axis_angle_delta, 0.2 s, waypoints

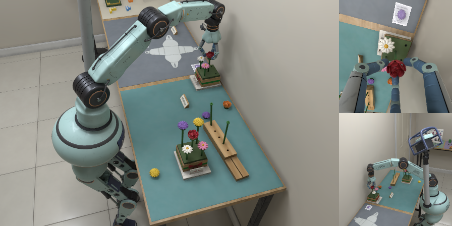R 511 387 1039, 1 0 -100, 100 0 1, 40, tips 0 -26 147, 25 14 147, -25 14 147. Base. Camera 316 -913 1944, -1 69 -72, 100 1 -1

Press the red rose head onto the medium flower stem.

position: 0.0 0.0 0.0; gripper: 2.4; thumb: 0.0 0.8 -0.4; index: -1.1 -0.6 -0.5; middle: 1.0 -0.6 -0.5
base: 0.0 0.0 0.0
